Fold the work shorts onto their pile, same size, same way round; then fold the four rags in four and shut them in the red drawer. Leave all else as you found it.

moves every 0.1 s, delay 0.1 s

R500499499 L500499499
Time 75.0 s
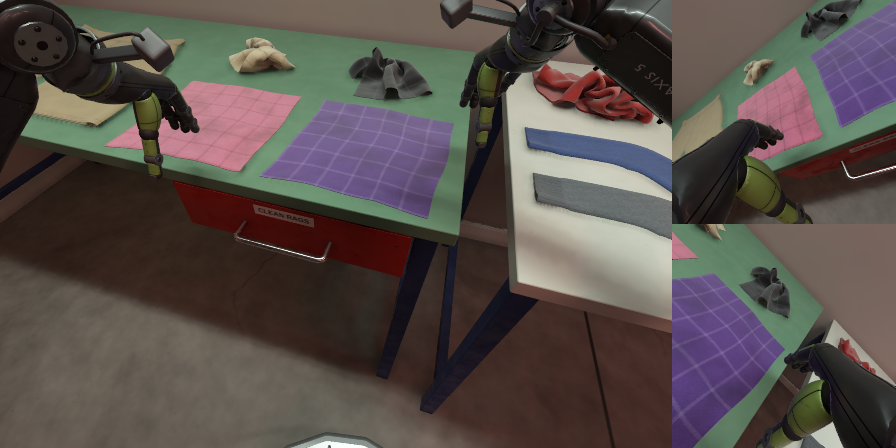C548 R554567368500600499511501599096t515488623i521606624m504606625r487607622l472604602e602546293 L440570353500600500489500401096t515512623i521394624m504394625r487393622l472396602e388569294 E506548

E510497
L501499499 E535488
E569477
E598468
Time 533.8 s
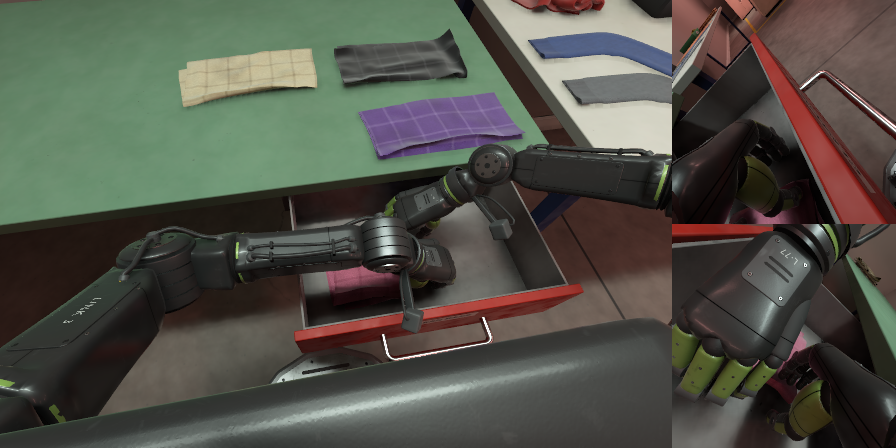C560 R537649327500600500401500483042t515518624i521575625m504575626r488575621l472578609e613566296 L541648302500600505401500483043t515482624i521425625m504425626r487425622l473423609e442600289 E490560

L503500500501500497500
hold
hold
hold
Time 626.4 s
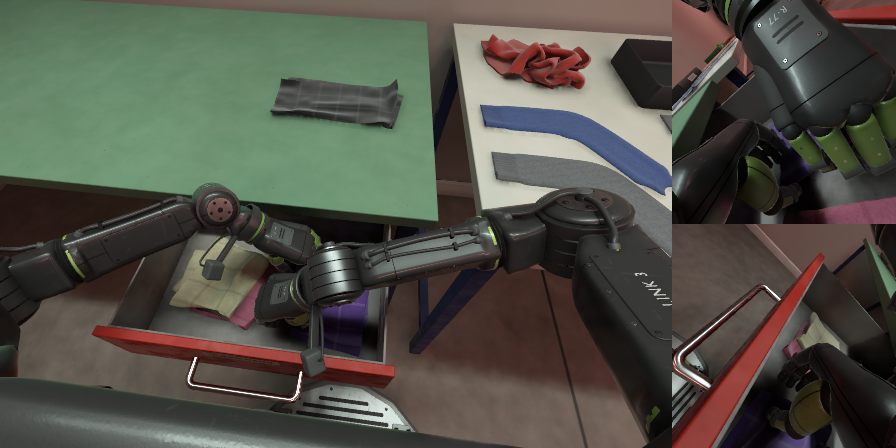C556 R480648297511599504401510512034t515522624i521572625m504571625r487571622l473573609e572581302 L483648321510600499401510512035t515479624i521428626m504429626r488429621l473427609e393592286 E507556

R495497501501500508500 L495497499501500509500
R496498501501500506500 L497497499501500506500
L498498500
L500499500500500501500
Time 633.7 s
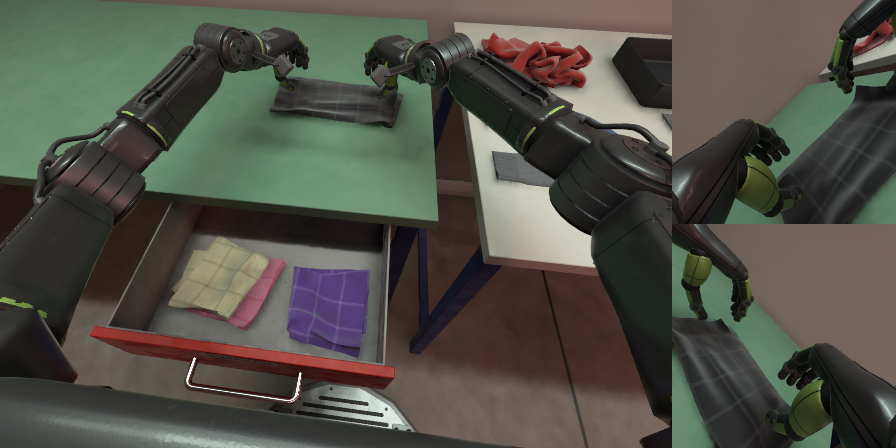C556 R522602413483591539464458583042t515518624i521575625m504575625r487576621l472578609e572565306 L478602420521591537456542421042t515482624i521424626m504425626r488424621l473422609e425576315 E507556

hold
hold
hold
R499498498
hold
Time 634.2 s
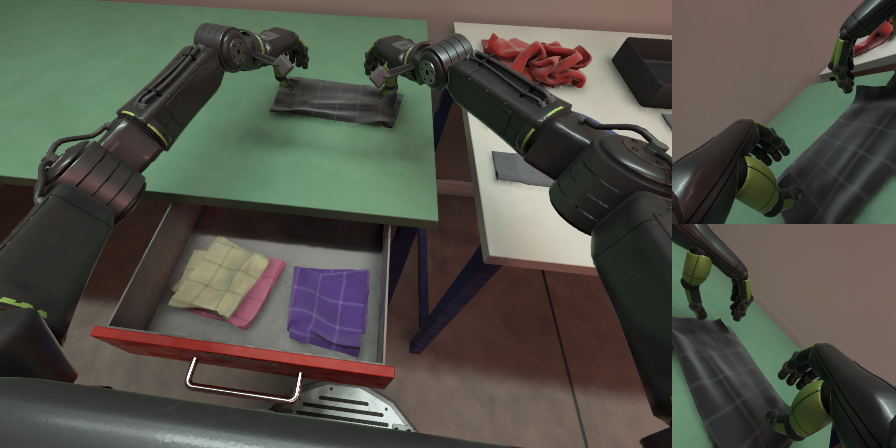C556 R522602413484591539464458583042t515518624i521575625m504575625r487576621l472578609e572565306 L478602420521591537456542421042t515482624i521424626m504425626r488424621l473422609e425576315 E507556

hold
hold
R501501498 L501501499
R501504498 L501504499
R500508498 L501507498
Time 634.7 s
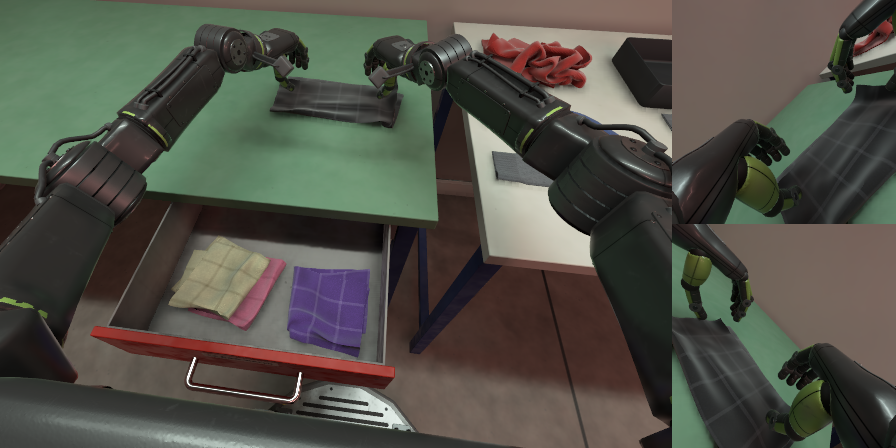C556 R522603413484591539464458583042t515518624i521575625m504575625r487576621l472578609e572565307 L478603421521591537456542421042t515482624i521424626m504425626r488424621l473422609e425576316 E507556

R500509497 L501509498
R500510497 L500510499e503501500
R500510498 L500510498
R500511498 L500510498
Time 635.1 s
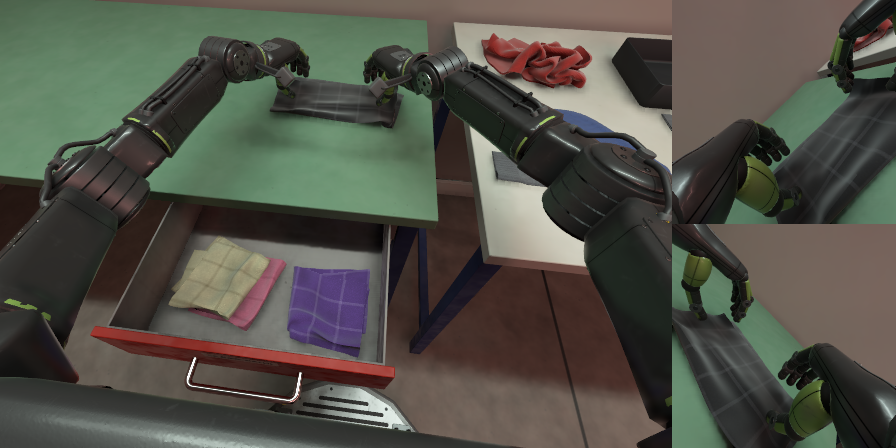C556 R521608413484591539464458583042t515518624i521575625m504575625r487576621l472578609e571568306 L478608420521590537456543421042t515482624i521424626m504425626r488424621l473422609e425577315 E507556

R500510498 L501511498
R500508498 L501508499
R501505498 L501505499
hold
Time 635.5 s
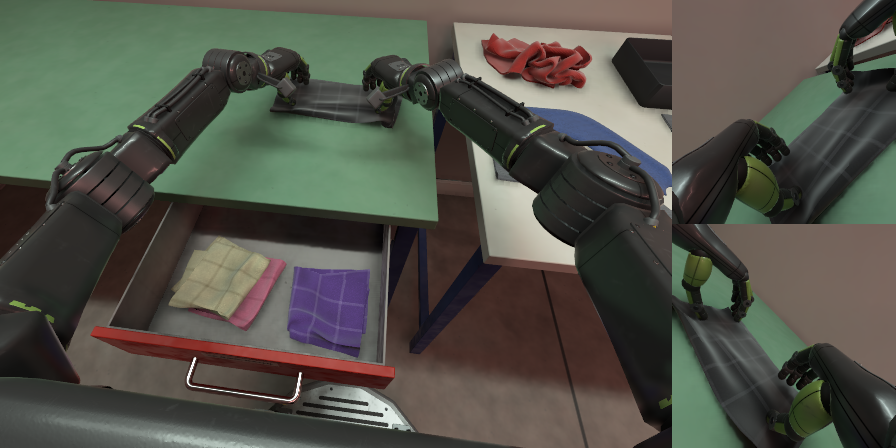C556 R521612413484591539464458583042t515519624i521575625m504575625r487576621l472578609e570570306 L478612421521590537456543421041t515481624i521424626m504425626r488424621l473422609e426579315 E507556

hold
L501501498
R500500498
Lt500502501
hold
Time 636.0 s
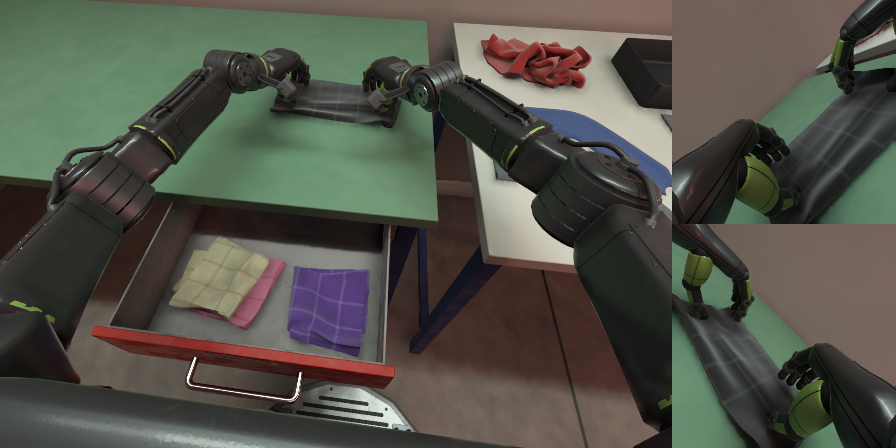C556 R521612413484591539464458583041t515519624i521575625m504575625r487576621l472578609e570570306 L478612421521590537456543421041t515480624i521424626m504425626r488424621l473422609e426579315 E507556

Lt500503501
R500500495500499500500t500498500 L500501495
R499499491e509498499 L500501490499501501500
R499499486499498500500 L499501485499502501500t501504500
R498498482499497500500t500497501 L499501482499503501500
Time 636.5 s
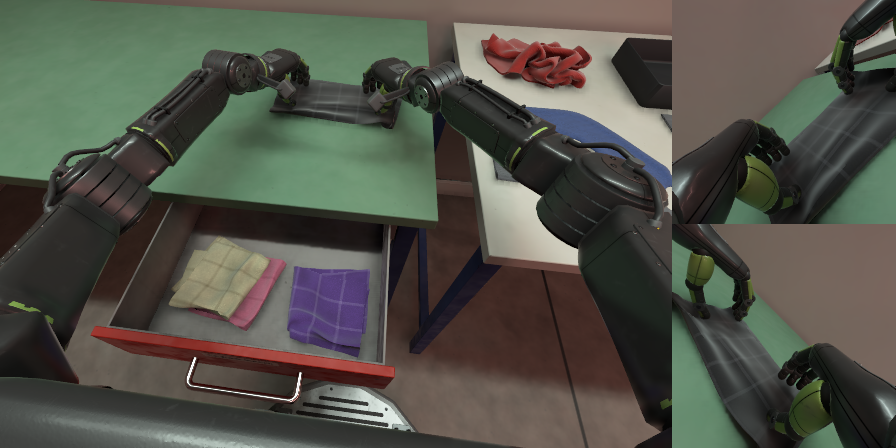C556 R521612411483591538463458583040t515520624i521575625m504575625r487576621l472578609e574569305 L478612418520591536455542421040t515480625i521424626m504425626r488424621l473422609e423580313 E507556

R498498481500497500500t500497501 L498501481499503500500t501505500
R497499481500497500500t500497501 L498501480499504500500
R497499482499497500500 L498501480499504501500t500505500
R498499482499497499500 L499501480499503501500
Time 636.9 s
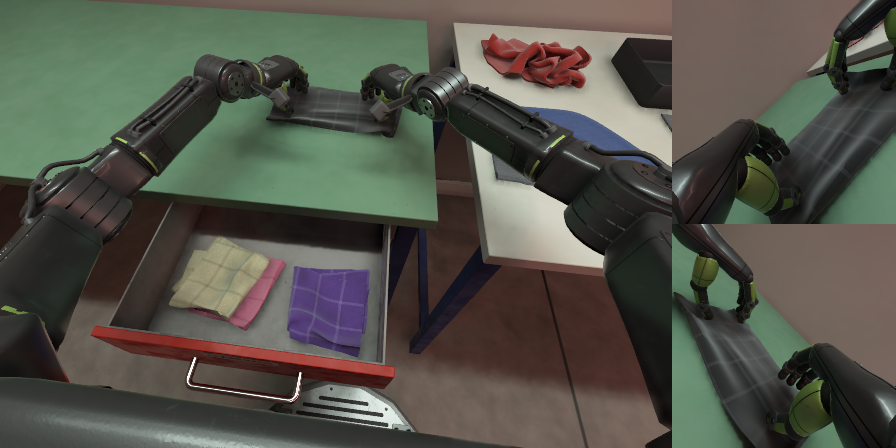C556 R520612403482591537459459582042t515518625i521575625m504575625r487576621l472578609e581571303 L477612411522591535451541423041t515481624i521424626m504425626r488424621l473422609e416582310 E507556

R498499482499497499500 L499502480499503501500
R498499481499497500500 L499502481499504500500
R497499482499497500500 L499502481498504500500
R498500482499497500500 L498502480498503501500
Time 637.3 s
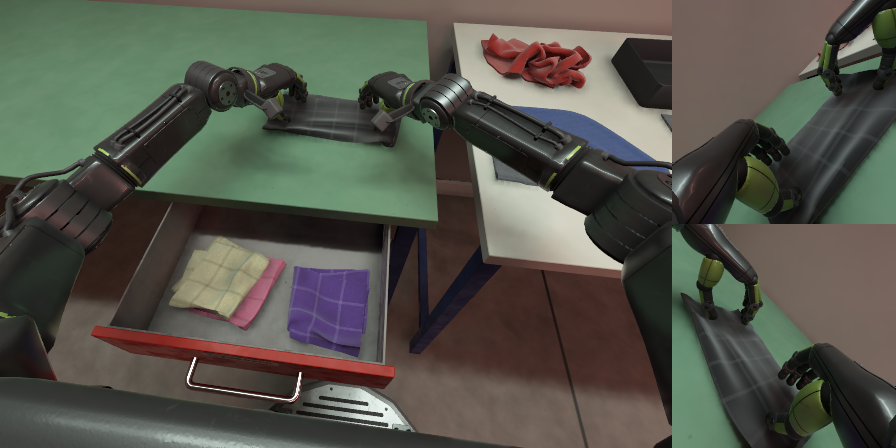C556 R519612397481592535456460581043t515517625i521575625m504575625r487576621l472578609e585572301 L477612404523592533447540425042t515481624i521424626m504425626r488424621l473422609e412584307 E507556

R498499482499497500500t501499499 L498501480499503501500t501505501
R497499482499497500500 L498501480499503501500
R497499482499497499500 L498502480499504501500
R497499482499497499500t500501500e509497496 L499502481498504501500e488497493
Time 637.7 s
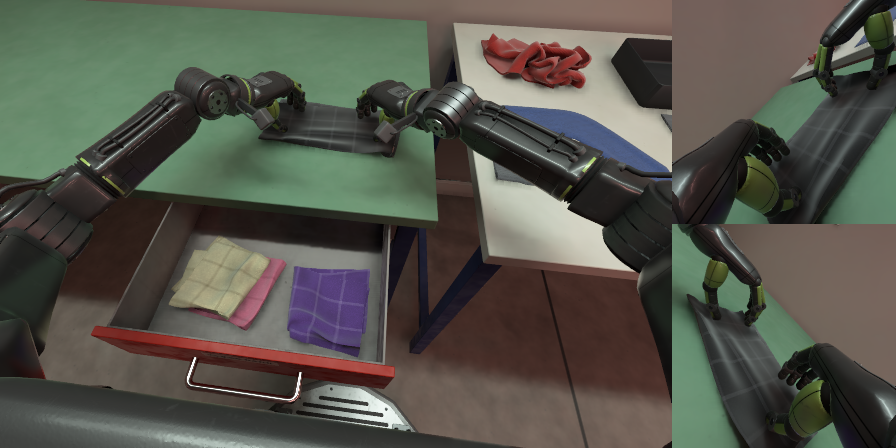C556 R518613389480592533452462579043t515517624i521575625m504575625r487576621l472578609e590573298 L476612396523592531443538427043t515482624i521424626m504425626r488424621l473422609e406584303 E507556

R498499482499497499500 L499502481498503501500
R498499483499497499500 L499502480499503501500
R498499482499497500500 L499502480499504501500
R497499482499497500500 L498502480498504501500t502504500
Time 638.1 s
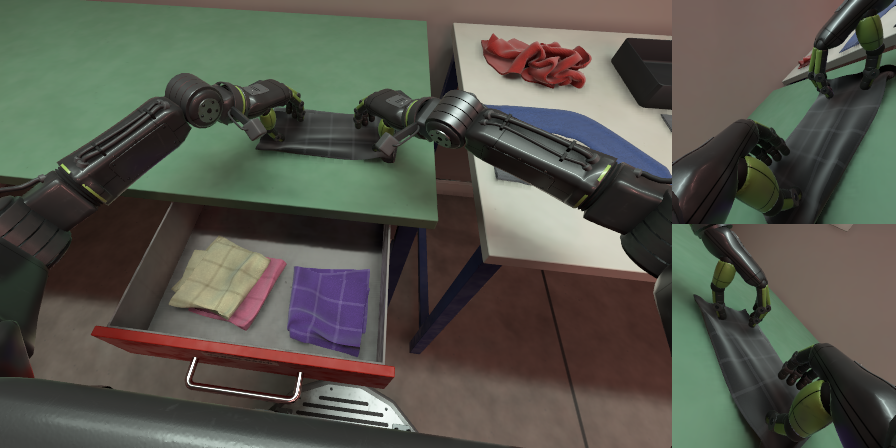C556 R517613381480593530448464577042t515518624i521575625m504575625r487576621l472578609e595573295 L476612387523593528439536430043t515482625i521424626m504425626r488424621l473422609e400583299 E507556

R497499482499497499500 L498502480498503501500
R498499482499497499500 L498502480498503501500
R498499482499497499500 L499502480499503501500
R498499483499497499500 L499502481499504501500
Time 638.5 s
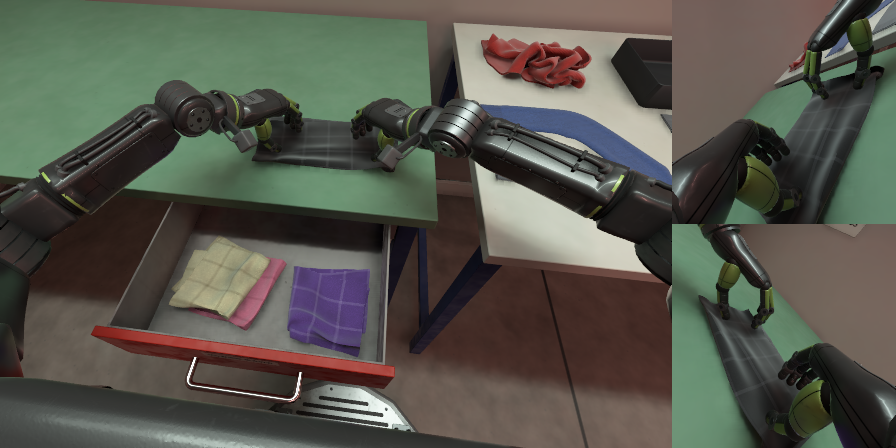C556 R515613374480594528444465576042t515518624i521575625m504575625r487576621l472578609e597573294 L475612380523594525435534432043t515482624i521424626m504425626r488424621l473422609e397583297 E507556

R497499483499497499500 L499502481499504501500
R497500482499497500500 L499502480498503501500
R498499482499497500500 L499502480498503501500
R498499483499497499500 L499502481499503501500
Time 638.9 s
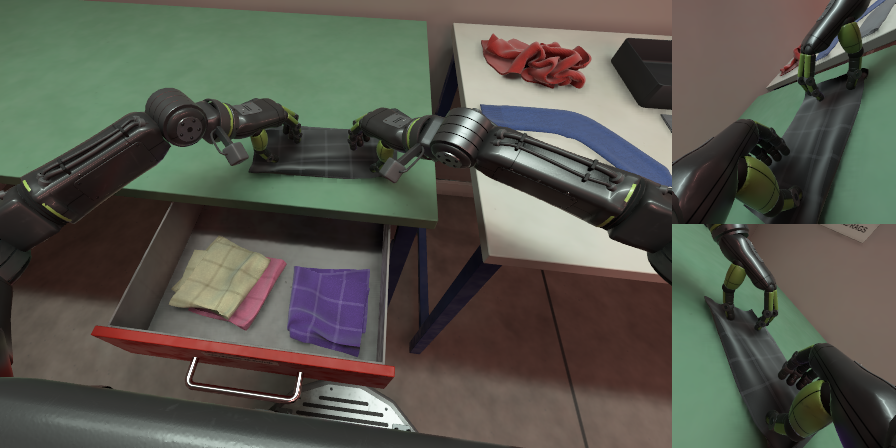C556 R514613365480594526440467573042t515518624i521575625m504575625r487576621l472578609e601574291 L474613371523595522431532435043t516482624i521424626m504425626r488424621l473422609e392582292 E507556

R498499486499497499500 L499502484499503501500t500503501
R499500490 L499502488
R500499494499499500500 L499502493499501500500
hold
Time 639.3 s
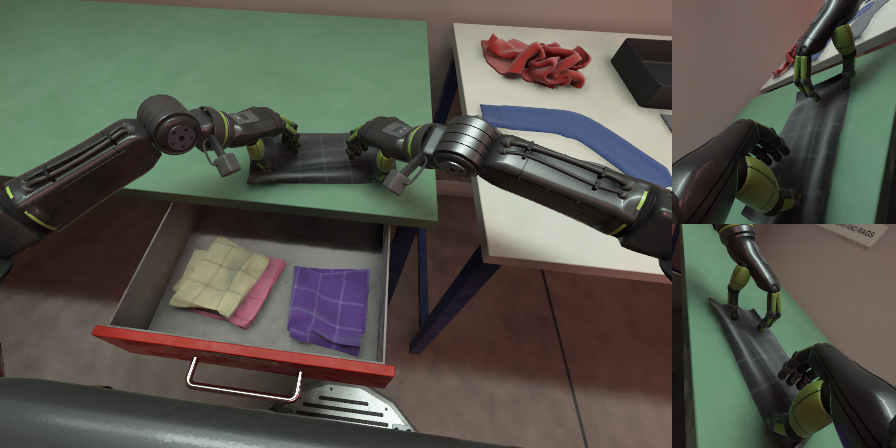C556 R513613360480595524438469572042t515518624i521575625m504575625r487576621l472578609e602573290 L474613366523595521429531437042t515481625i521424626m504425626r488424621l473422609e389581290 E507556

L500502498t501505500
hold
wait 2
R499491499500499499500t500497500i500503500m500503500r500503500l500503500e500490504 L500493498499501501500t501509500i500497500m500497500r500497500l500497500
R499482499499498498500 L501484498498502502500
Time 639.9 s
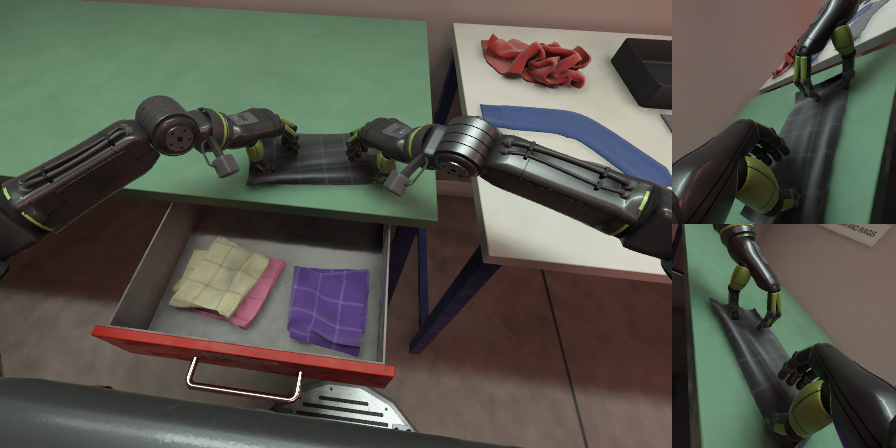C556 R513613360480595523438469572042t515518624i521575625m504575625r487576621l472578609e602573290 L474613366523595521429531437042t515481624i521424626m504425626r488424621l473422609e389581290 E507556

R499475500497496497500 L502476499498503503500t500504500
R499474499497494497500 L503473500497505504500t500498500
R499477497498491496500 L503476505497508504500t499496500
R499482495498487495500 L503481510497510504500
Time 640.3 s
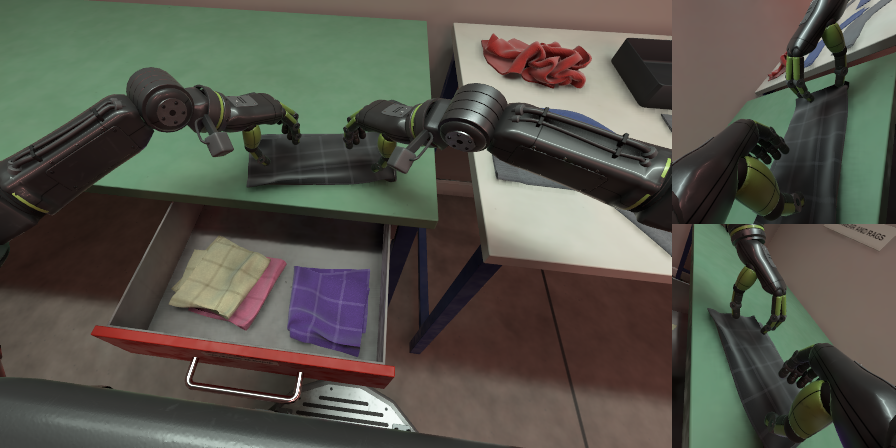C556 R513603360483597518431475568048t515515624i521578625m504578625r487579621l472580609e602562294 L474603366519597515423525441051t516488624i521422626m504422626r488422621l473419609e392576296 E507556

R498485493498485495500 L504485514498511504500
R497487492498485495500 L505486518498511504500t500499500
R497489491498486495500 L505488520498510504500
R497490491498486495500 L505489521498510504500
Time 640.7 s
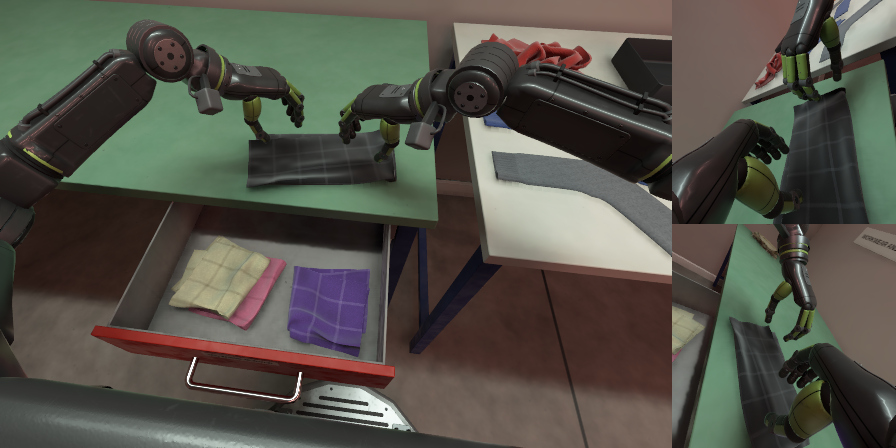C556 R512598357486598513418481554048t515515624i521578625m504578625r487579621l472580609e600558295 L475598372516598510414518452049t515485624i521422626m504422626r488422621l473419609e398573303 E507556

R497491493498485496500 L505491518498511504500
R496492495499485496500 L506492515498511504500
R493494497500485495500 L508492511498510504500
R490494499500485496500 L510493507499510504500
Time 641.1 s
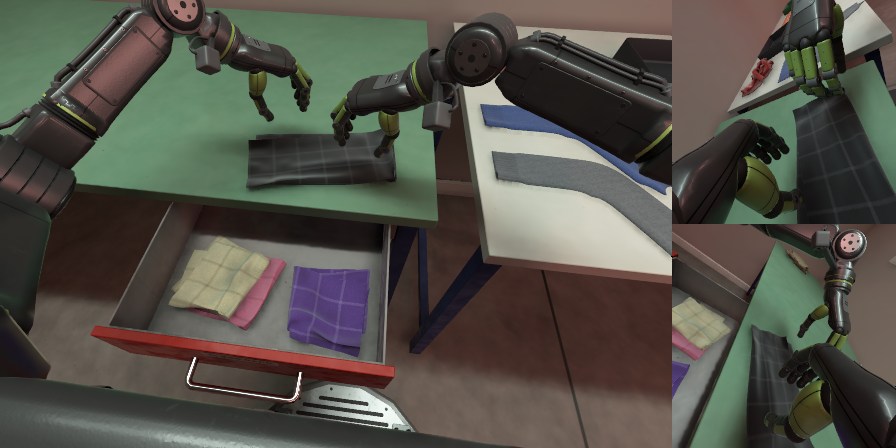C556 R510594354491599507407489534048t515515624i521578625m504578625r487579621l472580609e597556298 L477594380511599504407512466049t515485624i521422626m504422626r488422621l473419609e410569312 E507556

R486495501500485496500 L515494505500510504500
R481496501500485495500 L520495504500510504500
R476496502500486496500 L524495503499509504500
R475496502500486496500 L525496502499509504500
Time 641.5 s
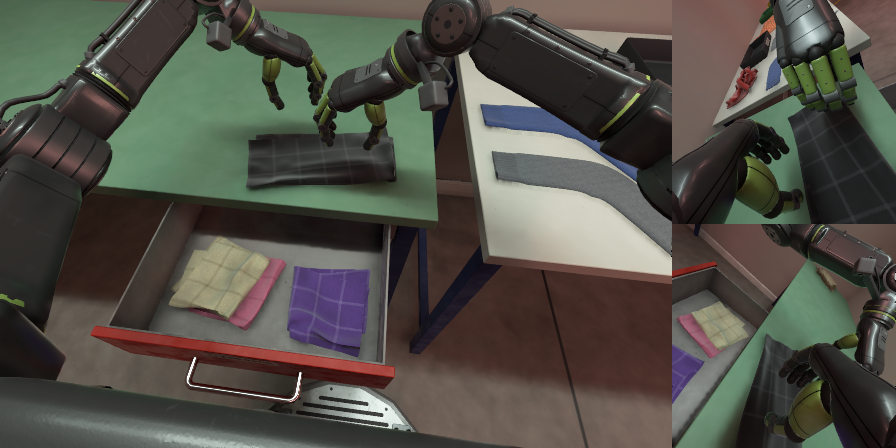C556 R504592355496600506401495512048t515515624i521578625m504578625r487579621l472580609e586555303 L483592383505600501402505481049t515485624i521422626m504422626r488422621l473419609e421564318 E507556

R479497501500488497500e470492510 L522497500500508504500
R484498500501492498500e477494507 L517498498500505503500e519490504
R492499499501496499500 L509498497500502501500
L503497498501501500500
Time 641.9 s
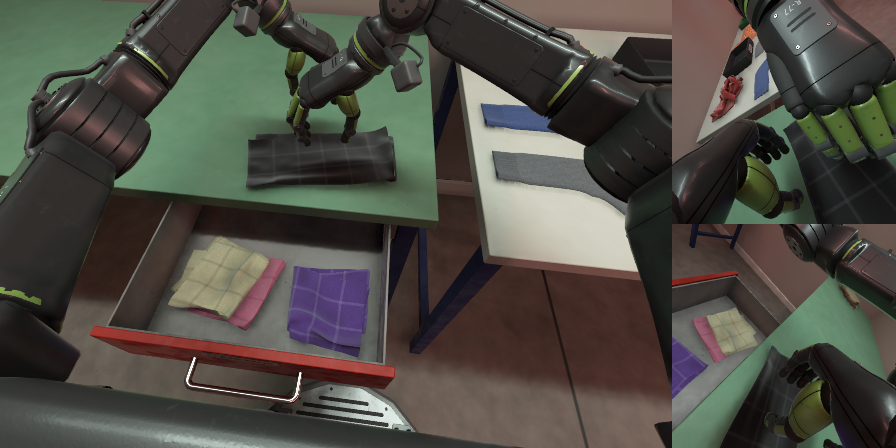C556 R495591356499600505400500493048t515515624i521578625m504578625r487579621l472580609e573552308 L492592384500600500400500492049t515485624i521422626m504422626r488422621l473419609e433558321 E507556

hold
hold
hold
hold
R501504500 L500504498
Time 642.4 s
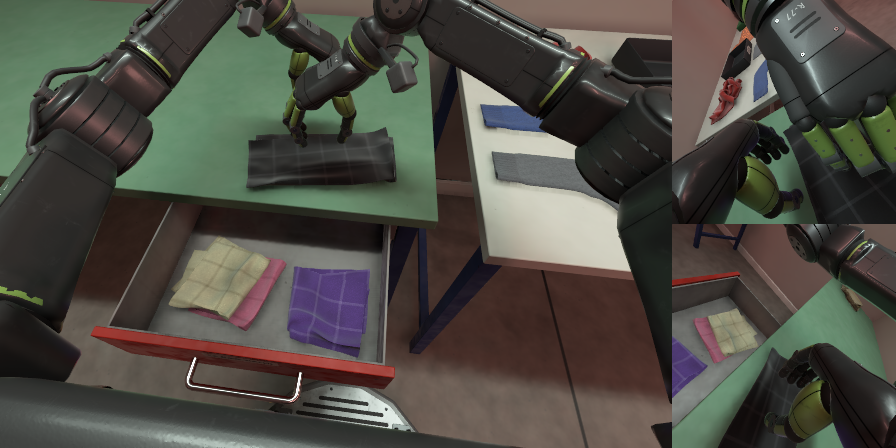C556 R495591356499600505400500493048t515515624i521578625m504578625r487579621l472580609e573553308 L493591384500600500400500493049t515485624i521422626m504422626r488422621l473419609e433558321 E507556

R503510501 L500509498
R504516502500499500500 L500515498500499500500
R505519503 L500519497
R503521502500499500500 L500522497500499500500
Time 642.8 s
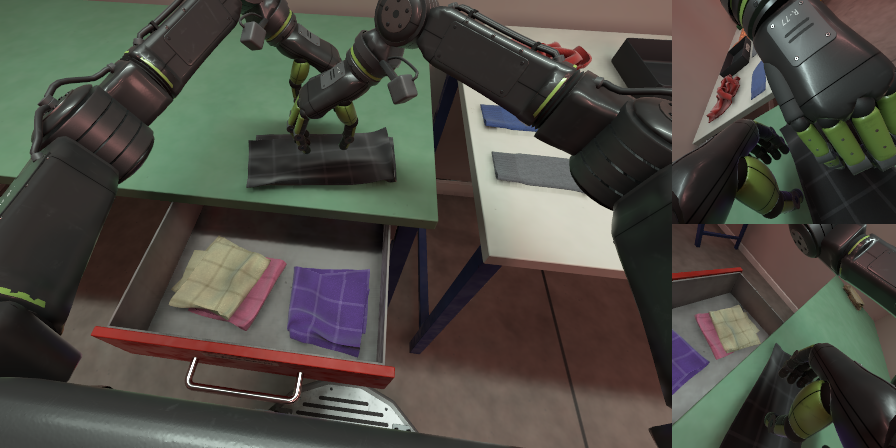C556 R496597357499600505400500492048t515515624i521578625m504578625r487579621l472580609e573555308 L492597383500600500400500492049t515485624i521422626m504422626r488422621l473419609e432561321 E507556

R502521500 L500522497500499500500
R501521499 L501522497
R501521499 L501520498
R500518498 L501516498
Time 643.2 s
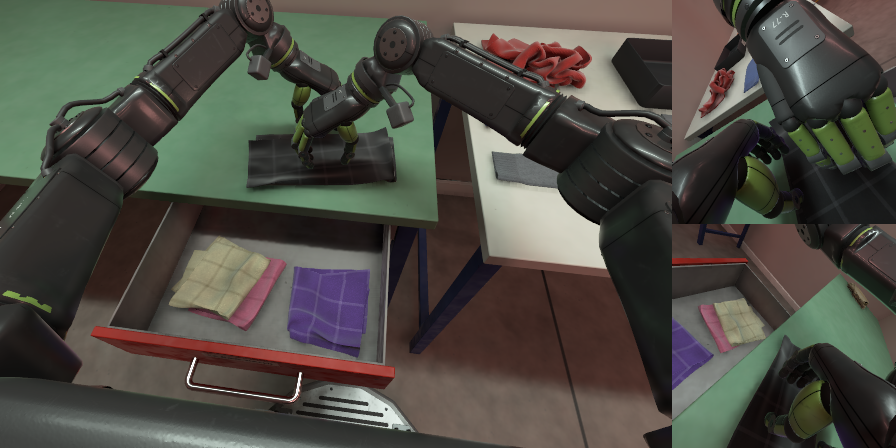C556 R496607357499600505400500491048t515515624i521578625m504578625r487579621l472580609e573561307 L492607383500600500400500491049t515485624i521422626m504422626r488422621l473419609e431567320 E507556

R500512498 L500512498
R501506498 L500505499
L500501499
hold
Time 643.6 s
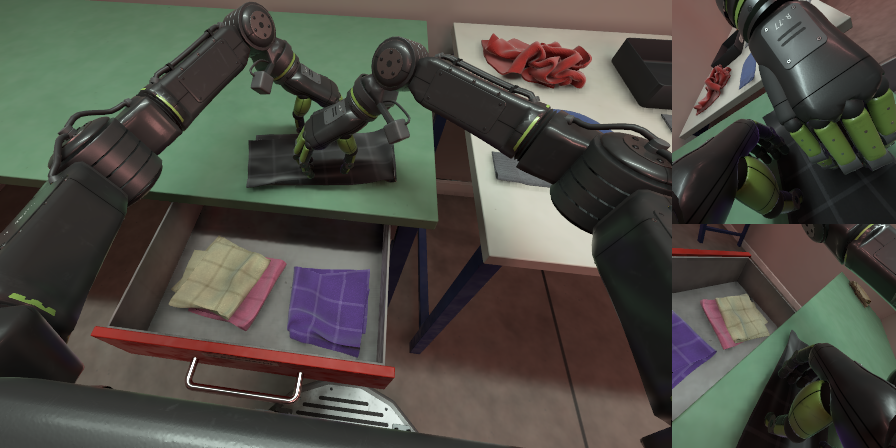C556 R496612357499600505400500491048t515515624i521578625m504578625r487579621l472580609e572564307 L492612383500600500400500491049t515485624i521422626m504422626r488422621l473419609e432570319 E507556

R500498499
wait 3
L500498498
hold
hold
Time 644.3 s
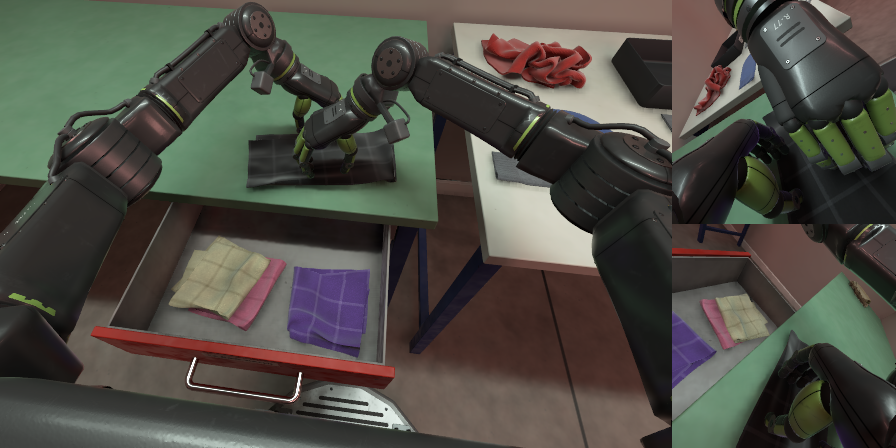C556 R496611357499600505400500491048t515515624i521578625m504578625r487579621l472580609e572564307 L492611383500600500400500491049t515485624i521422626m504422626r488422621l473419609e431570319 E507556

hold
R501500499e499497501 L501500499
R501502499 L501501499
R501503499 L500503498
R500505498 L500504498
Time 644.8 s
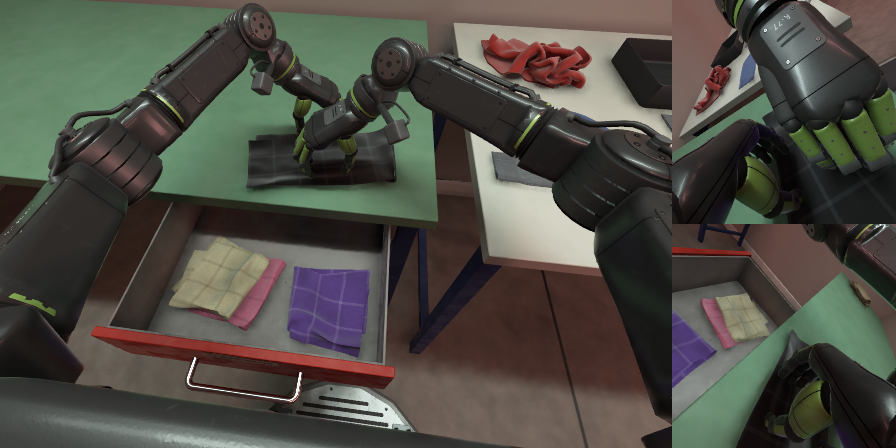C556 R496612357499600505400500491048t515515624i521578625m504578625r487579621l472580609e572564307 L492612383500600500400500491049t515485624i521422626m504422626r488422621l473419609e431570319 E507556

R500505498 L500504499
R500505498 L501503499
R501504499 L501503498
R501503499 L501502498
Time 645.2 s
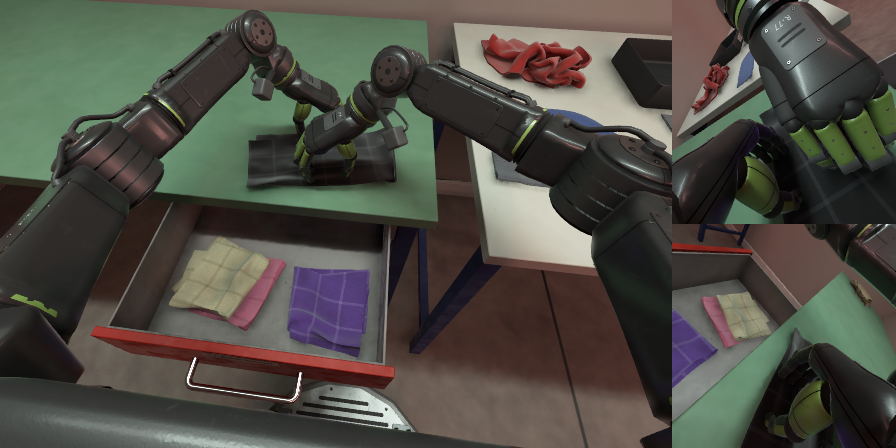C556 R496615357499600505400500491048t515515624i521578625m504578625r487579621l472580609e572565307 L492614383500600500400500491049t515485624i521422626m504422626r488422621l473419609e432571319 E507556

hold
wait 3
L500500499
Lm500499500
L500500498
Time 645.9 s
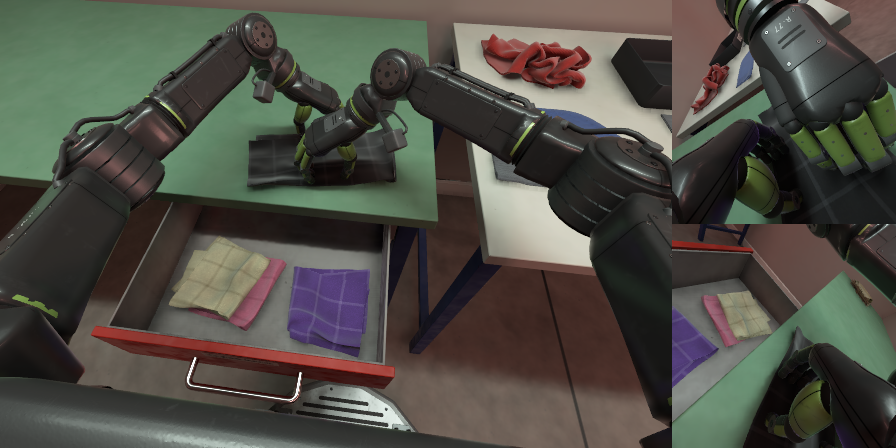C556 R496615357499600505400500491048t515515624i521578625m504578625r487579621l472580609e572565307 L492615383500600500400500491048t515485624i521422626m504422625r488422621l473419609e432571319 E507556

hold
hold
Rt500506500i500495500m500495500r500495500l500496500 Lt500495500i500506500m500504500r500505500l500506500
Lm500505500
Rm500495500r500495500l500496500 Lt500495500r500505500l500506500
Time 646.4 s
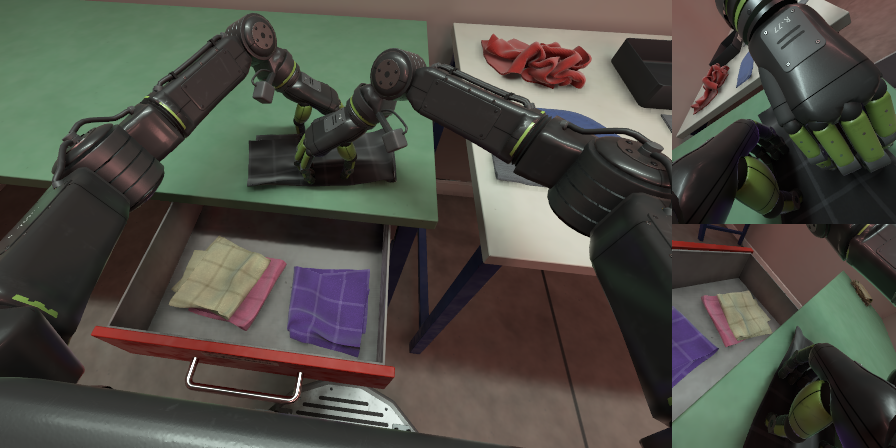C556 R496615357500600505400500491047t515516624i521577625m504577625r487578621l472580609e572565307 L492615382500600500400500491047t515484624i521422626m504422625r488422621l473420609e431572319 E507556

Rt500504500i500495500m500495500r500495500l500496500 L500501499t500496500i500506500m500505500r500505500l500506500
Rt500504500m500495500r500495500l500496500 Lt500496500i500506500m500504500r500505500l500505500
Ri500495500m500495500r500495500l500495500 Lt500496500i500507500m500504501r500505500l500505500
Rt500504500i500495500m500495500r500495500l500495500 Lt500495500i500507500m500504501r500505500l500505500
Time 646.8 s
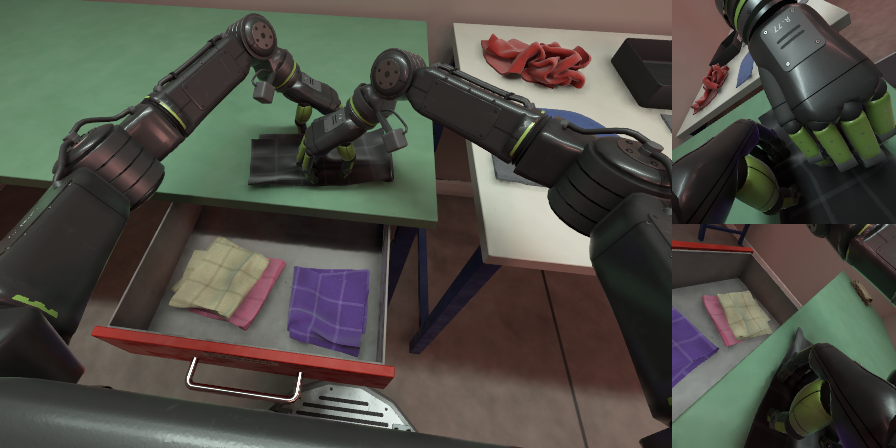C556 R496615357500600505400500491035t515521624i521571625m504570625r487571621l472574609e572565307 L492615383501600500400501491035t515479624i521429626m504429625r488429621l473429609e432572319 E507556

Rt500504500i500495500m500495500r500495500l500495500 Lt500495500i500507499m500504500r500505500l500505500
Rt501504500i500495500m500495500r500495500l500495500 Lt500495500i500507499m500505500r500505500l500505500
Rt501505500i500495500m500495500r500495500l501495500 Lt500495500i500507500m500505500r500505500l500505500
Rt501505500i500495500m500495500r500495500l501494500 Lt500495500i500505500m500504500r500505500l500504500
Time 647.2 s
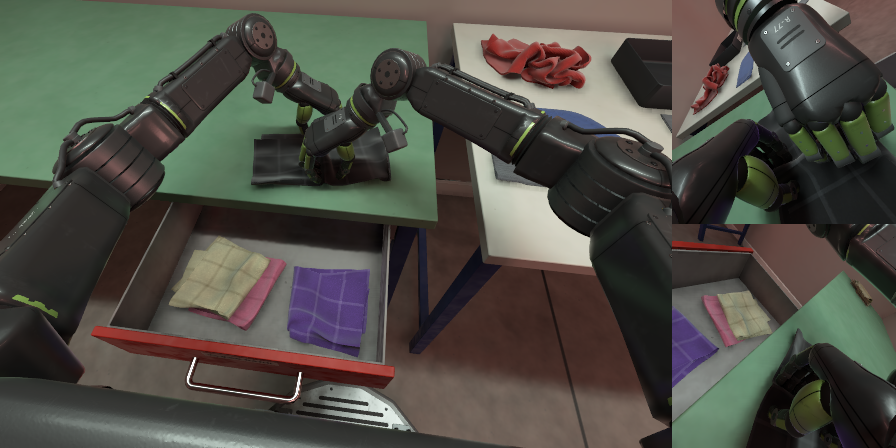C556 R496615357499600505400500491024t515525624i521565625m504563626r487564621l472567609e572565307 L492615383500600500400501491022t515474625i521438625m504435625r488436622l473435609e432572319 E507556

Rt500505500i500495500m500494500r500495500l500494500 Lt500495500i500505500m500504500r500505500l500504500
Rt500505500i500495500m500494500r500495500l500494500 Lt500495500i500507500m500504501r500505500l500504500
Rt500505500i500495500m500494500r500495500l500494500 Lt500494500m500504501r500505500l500504500
Rt500505500i500495500m500494500r500495500l500494500 Lt500494499i500507499m500505500r500505500l500504500
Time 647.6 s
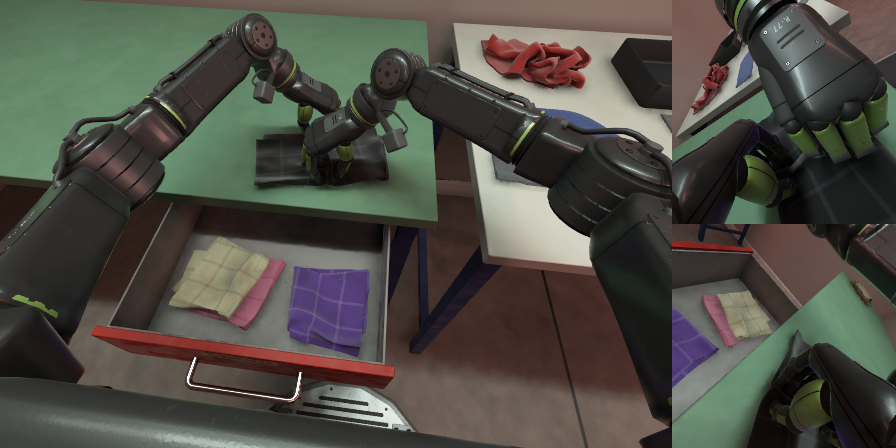C556 R496615357499600505400500491013t515530624i521559626m504557626r487558622l472560609e572565307 L492615383500600500400500491012t515468625i521444626m504440625r488442622l472440609e432572319 E507556

Rt500506500i500494500m500494500r500495500l500494500 Lt500494500i500508499m500506500r500505500l500504500
Rt500507500i500494500m500493499r500495500l500494500 Lt500494500r500505500l500504500
Rt500503499i500493499m500492498r500495500l500494500 Lt500494500i500506499m500505500r500505500l500505500
Ri499492498m500495498r500494500 Lt500498499m500506500r500505500l500505500
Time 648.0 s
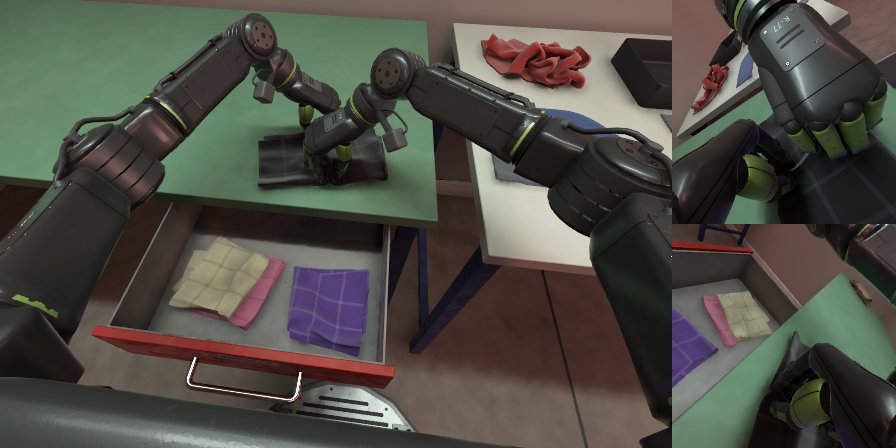C556 R496615357499600505400500491009t514530626i522555627m503553627r487552622l472553610e572565307 L493615383501600500400501491004t515465626i521448626m504445626r488448622l472445609e432572319 E507556

Rt501510498i499495499m501495498 Lm500507499r500504500l500505500
Rt501514497i499495498m501497498 Lt500493498i499503499m500502499
Rt501515497 Lt500487497i499504498m500501498
Ri500496498m500496498 Lt500483496i499506498m500501498
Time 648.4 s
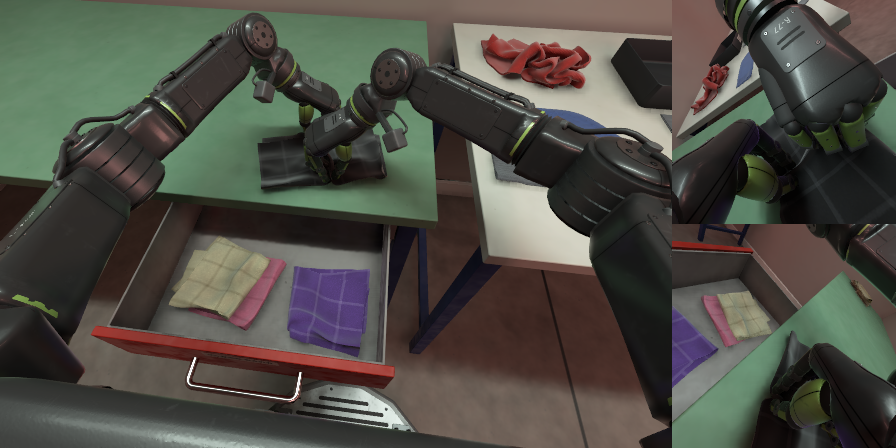C556 R496615357499600505400500491001t515534625i521549625m504550626r487548622l472549610e572565307 L492615383500600500400500491003t516466625i521449626m504449626r488453622l472451609e432572319 E507556

Rt501514496
Ri500496498
Rm501495498 Lm501503499
hold
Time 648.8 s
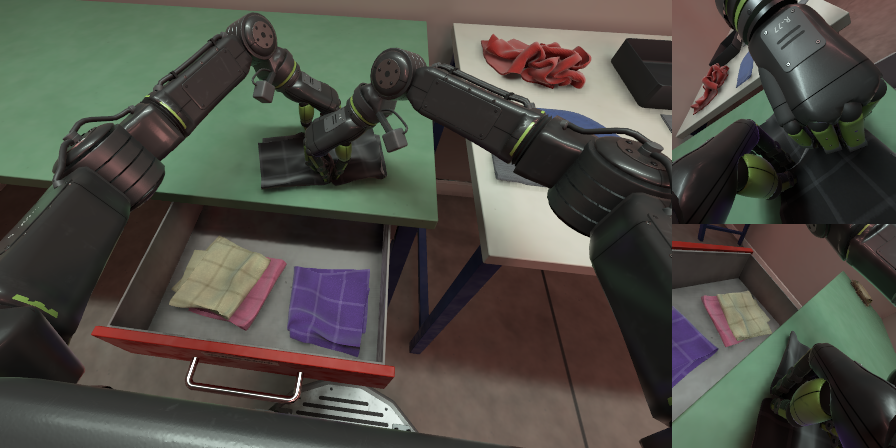C556 R496615357499600505400500491000t515534625i521548625m504550626r487548622l472549610e572565307 L492615383500600500400500491001t516464626i521448626m504447626r488453622l472451609e432571319 E507556

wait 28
Rt502519494i499494497m500494497 Lt501481494i499510497m500505498
Rt502523493i499492497m500493497 Lt501477492i499512496
Rt502523492
Ri499491496m501492496 Lm500506497
Rt502523492 Lt501476491i498512495
Lm501507497
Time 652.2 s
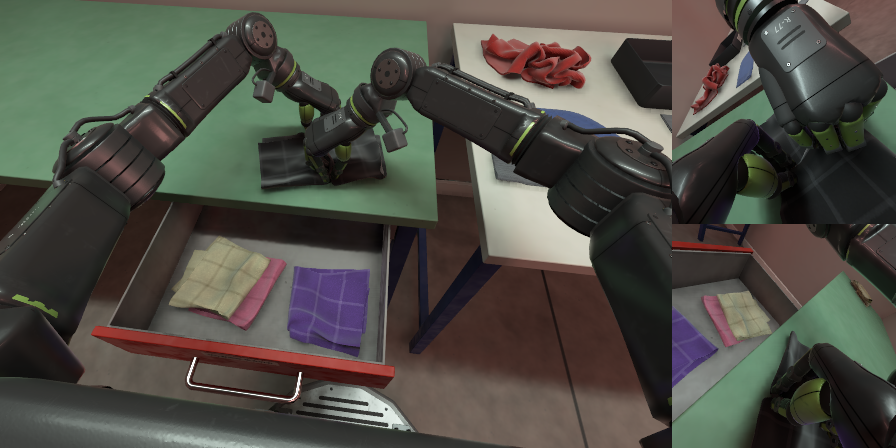C556 R496615357499600505400500491000t514535625i522550626m503550626r487548622l472549610e572565307 L492615383500600500400500491001t516464626i522449626m504448626r488453622l472451609e432571319 E507556

hold
hold
hold
R501499499 L500499499
R501495499 L500496499
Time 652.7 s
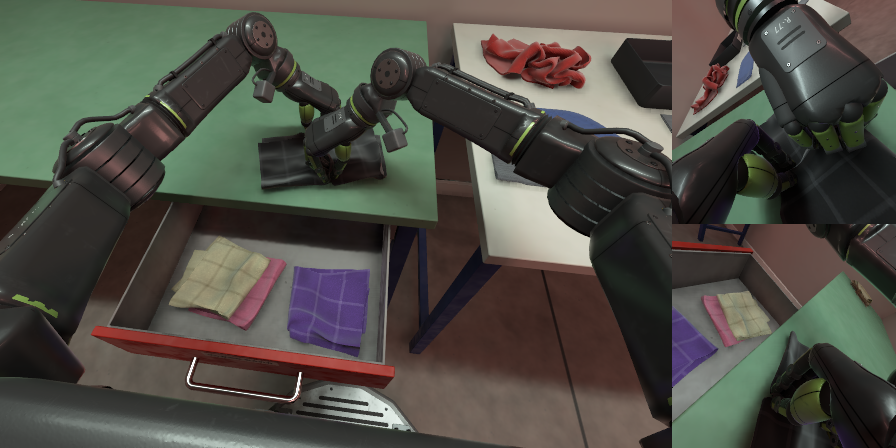C556 R496615357499600505400500491000t514536625i522550626m503550626r487548622l472549610e572565307 L492615383500600500400500491001t516464626i522450626m504448626r488453622l472451609e432571319 E507556

R500491498 L500492499
R500487498 L500488499
R501485498 L500485499
R501485499 L500485498
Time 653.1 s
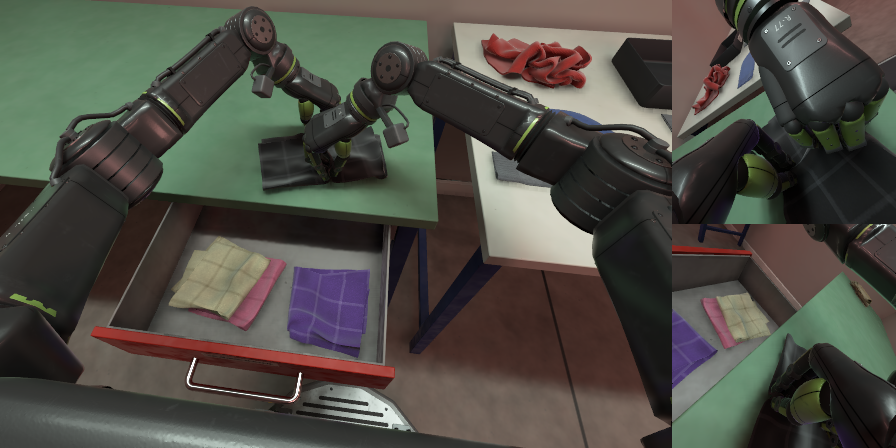C556 R496612357499600505400500491000t515536625i522550626m503550626r487548622l472549610e573564307 L492612382500600500400500491001t516464626i522450626m504448626r488453622l472451609e431570319 E507556

R500486499 L500487498
R500487499 L500488499
R500489499 L501489499
R501492499 L501491499
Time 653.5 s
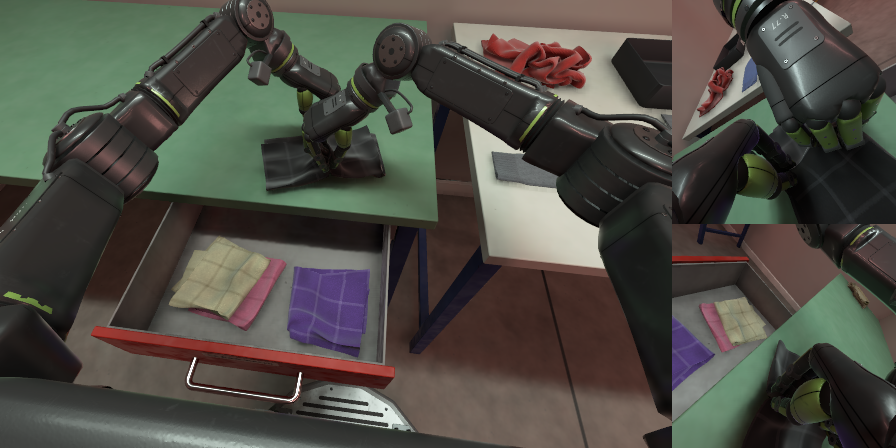C556 R496606357499600505400500491000t515536625i522550626m503550626r487548622l472549610e573561307 L492606382500600500400500491001t516464626i522450626m504448626r488453622l472451609e431568319 E507556

hold
R501498499
hold
hold
R500494498 L500494499e500494501
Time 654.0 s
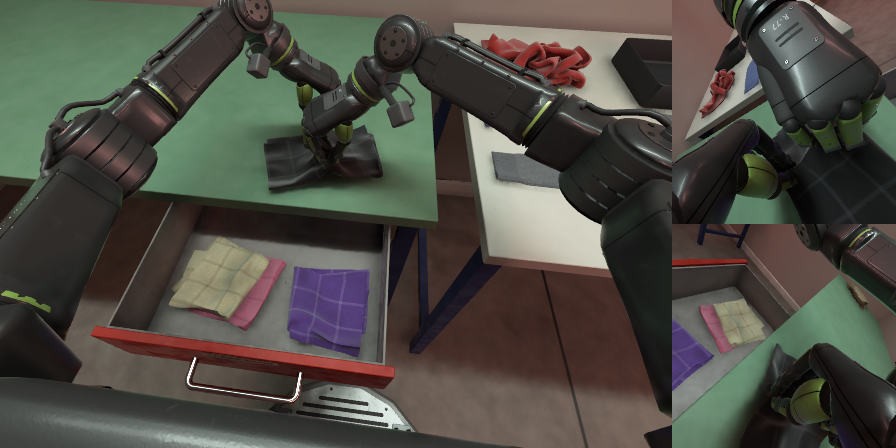C556 R496605357499600505400500491000t515536625i522550626m503550626r487548622l472549610e573560307 L492605382500600500400500491001t516464626i522450626m504448626r488453622l472451609e431567320 E507556

R500489498 L500489498
R501484498 L500484498
R501481498 L500481498
R500480498e500486501 L500479498
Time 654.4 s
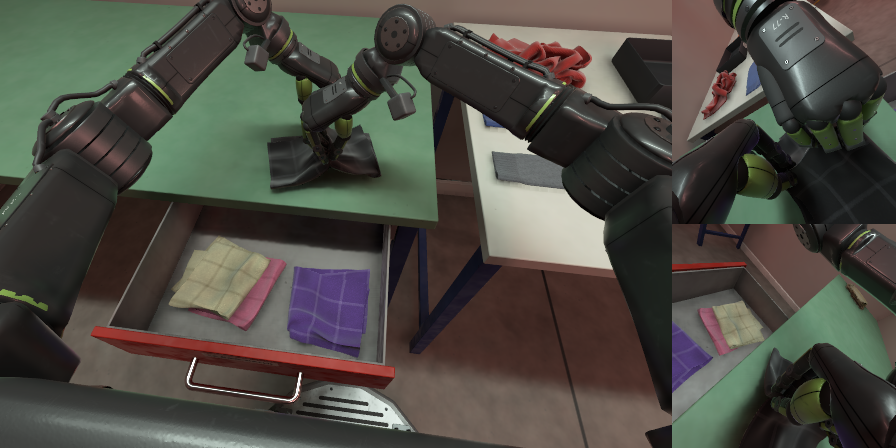C556 R496600357499600505400500491000t515536625i522550626m503550626r487548622l472549610e573557308 L492600382500600500400500491001t516464626i522450626m504448626r488453622l472451609e430564320 E507556

R500480497e500486501 L500479497
R500480497 L500480497
R500480496 L501480497
R501481495500501500500 L502481496500502500500
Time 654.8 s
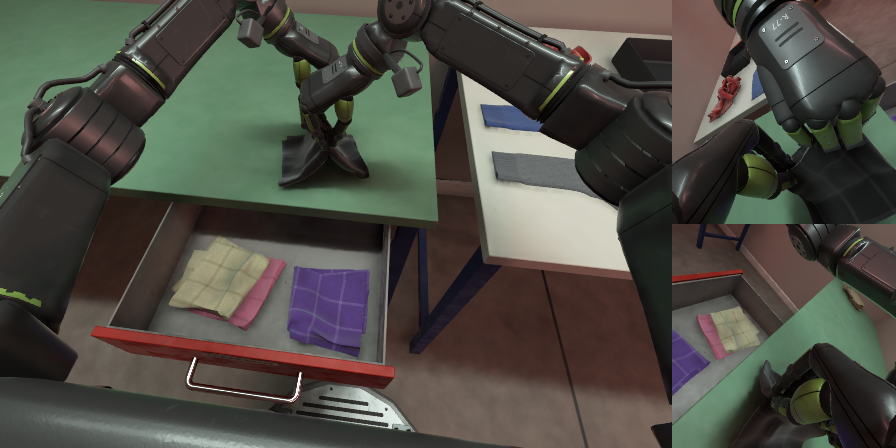C556 R496593356499600505400500492000t515536625i522550626m503550626r487548622l472549610e573553308 L492593382500600500400500491001t516464626i522450626m504448626r488453622l472451609e430561321 E507556

R501481495500503500500 L503482495500503500500
R502481494500504500500 L504481494500503500500
R502482493500504500500 L505481492500504500500
R503482492500503500500 L507482491500504500500
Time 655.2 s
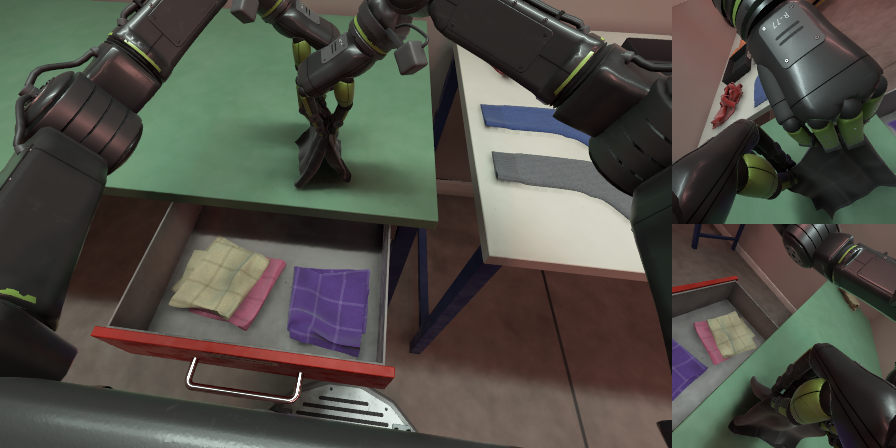C556 R496585355500600505400500495000t515536625i522550626m503550626r487548622l472549610e575549307 L493585380500600500400500494001t516464626i522450626m504448626r488453622l472451609e431557321 E507556

R503482491500503500500 L509482491500504500500
R503482490500503500500 L510483490500504500500
R504483490500503500500 L510483490500503500500
R503487492500503500500 L508486491500502500500
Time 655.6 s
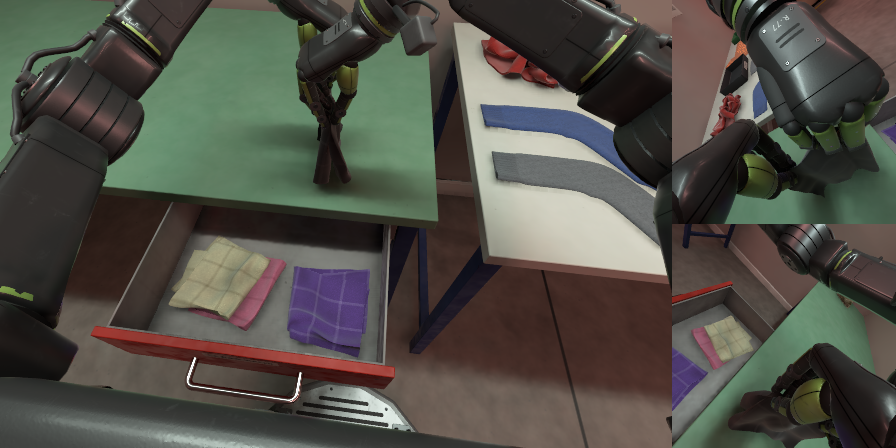C556 R497577351500600505400500500000t515536625i522550626m503549626r487547622l472549610e578545307 L496578377500600500400500501001t516464626i522450626m504448626r488453622l472451609e433554322 E507556

R502491494500502500500 L506491493500502500500
R501494496 L504495496
hold
hold
